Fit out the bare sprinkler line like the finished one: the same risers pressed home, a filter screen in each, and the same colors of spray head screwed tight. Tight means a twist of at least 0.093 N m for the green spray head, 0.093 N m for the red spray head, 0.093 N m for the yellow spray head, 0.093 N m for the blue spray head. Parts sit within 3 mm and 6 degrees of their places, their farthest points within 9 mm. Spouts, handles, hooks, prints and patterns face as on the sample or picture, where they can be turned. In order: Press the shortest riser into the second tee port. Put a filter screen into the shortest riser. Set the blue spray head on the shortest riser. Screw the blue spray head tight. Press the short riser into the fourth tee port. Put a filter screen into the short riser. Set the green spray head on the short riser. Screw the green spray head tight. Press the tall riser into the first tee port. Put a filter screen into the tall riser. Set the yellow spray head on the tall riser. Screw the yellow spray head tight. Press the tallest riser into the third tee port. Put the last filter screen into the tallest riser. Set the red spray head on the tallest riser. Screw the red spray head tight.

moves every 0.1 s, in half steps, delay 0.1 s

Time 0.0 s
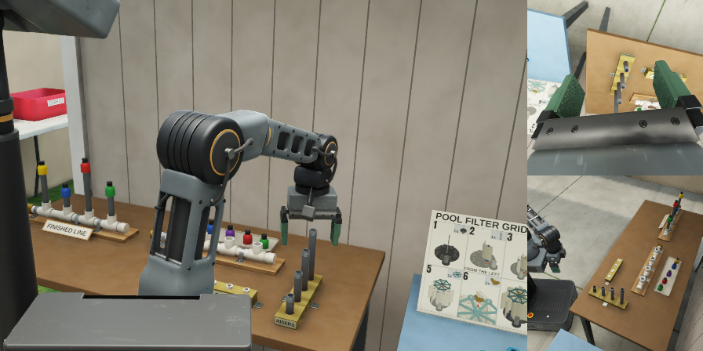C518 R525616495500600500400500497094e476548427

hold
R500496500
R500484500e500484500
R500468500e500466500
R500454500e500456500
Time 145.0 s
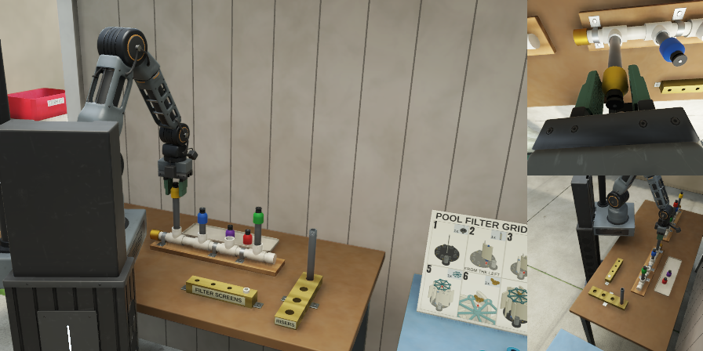C518 R432644636500600499596500473040e408528590

hold
hold
hold
R500500500500454500500
R500500500500408500500
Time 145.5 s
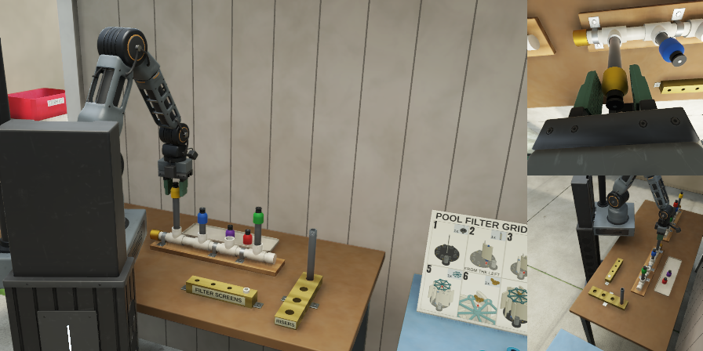C518 R433644636500600500597500476038e408527590

R500500500500386500500
R500500500500384500500
R500500500500384500500
R500500500500386500500
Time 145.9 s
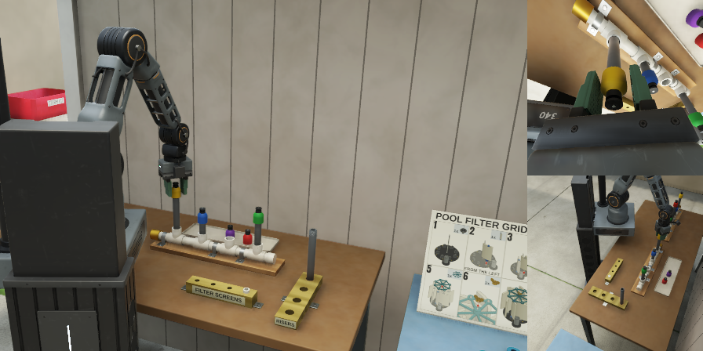C518 R433644636500600500584500554038e408527590

R500500500500386500500
R500500500500384500500
R500500500498384500500
R500500500498384500500
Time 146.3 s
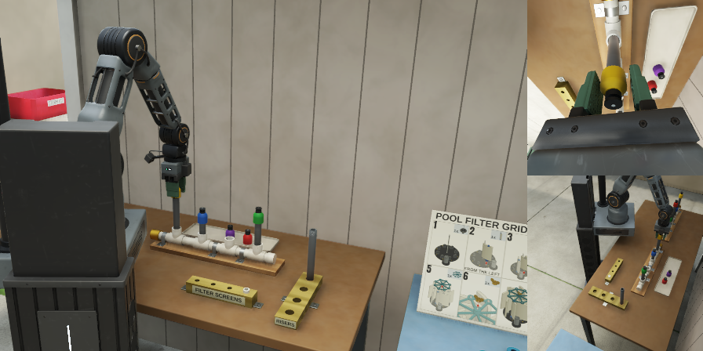C518 R433644636500600500516500599038e408527590

R498500500500384500500
R500498500500384500500
R500498500500386498500
R500500500500386500500
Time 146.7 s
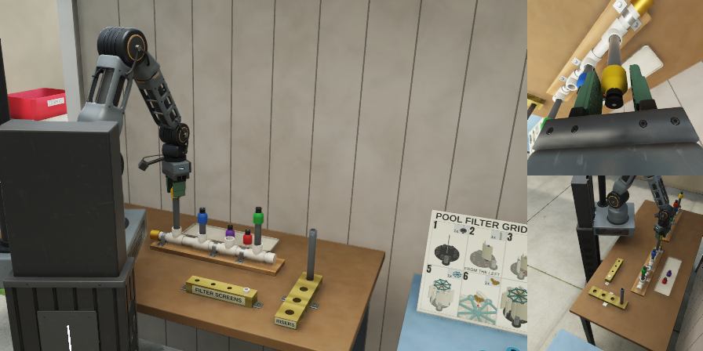C518 R432644636500600500438500578038e408527590

R500502500500384500500
R500500500500384500500
R500500500500384500500
R500500500500384500500
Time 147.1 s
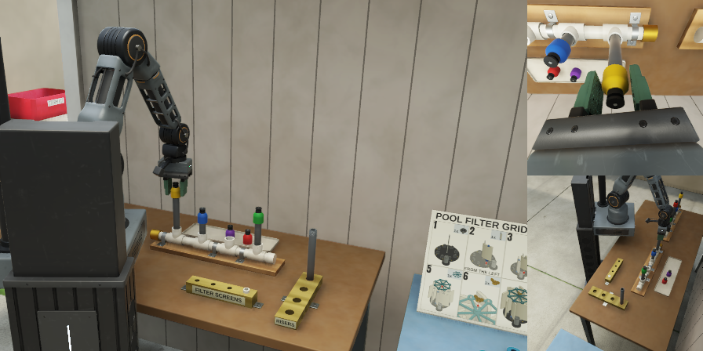C518 R432644636500600500400500506038e408527590

R500500500500384498500
R500500500500386498500
R500500500500386500500
R500500500498384500500
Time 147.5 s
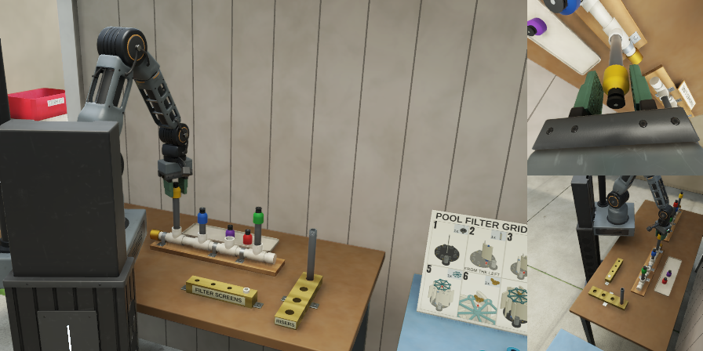C518 R432644636500600500428500430038e408527590

R500500500500384498500
R500500500500384500500
R500500500500386500500
R500500500500392500500
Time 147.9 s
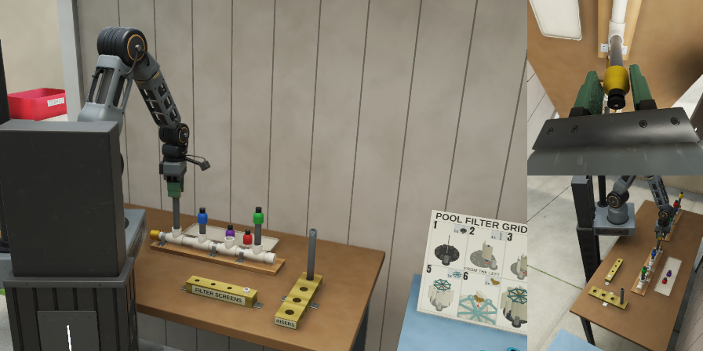C518 R432644636500600500504500400038e408527590

R500500500500430500500
hold
R500500500500496500500
R500498500500500500488
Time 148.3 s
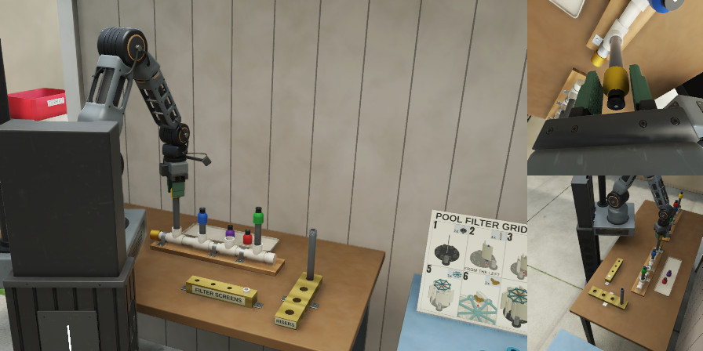C518 R432644636500600500544500410038e408528590

hold
hold
hold
hold
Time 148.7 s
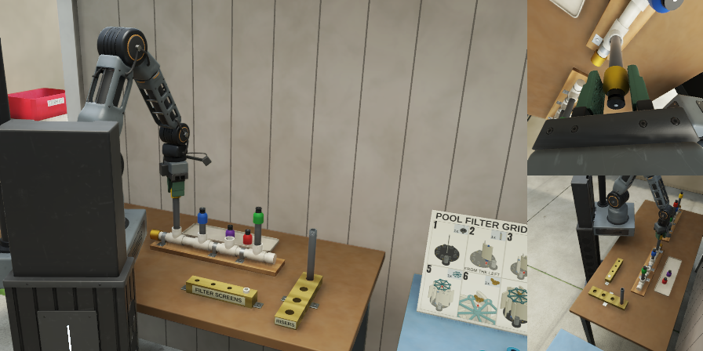C518 R432644636500600500544500410031e408527590

hold
R500500502500508500500
R500500502500546500500
R500502502500588500500
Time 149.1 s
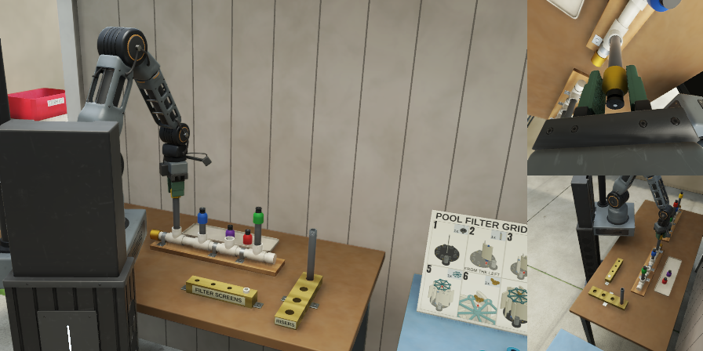C518 R432644636499600500539500408030e408527590

R500502502500610500500
R500502502500616500500
R500502502500616500500
R500502502500616500500
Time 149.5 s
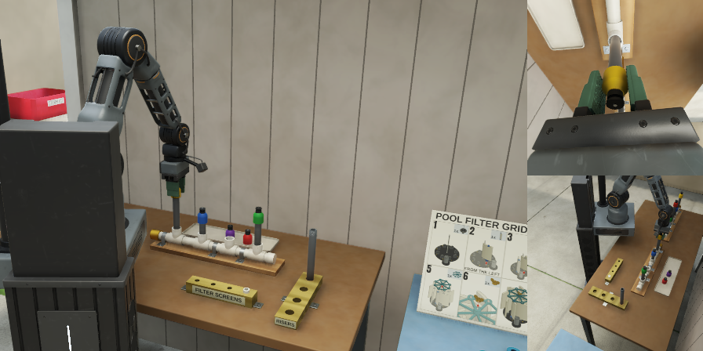C518 R432644636500600500463500407030e408527590

R500502502500616500500
R500502502500616500500
R500502504502616500500
R500502504502616500500
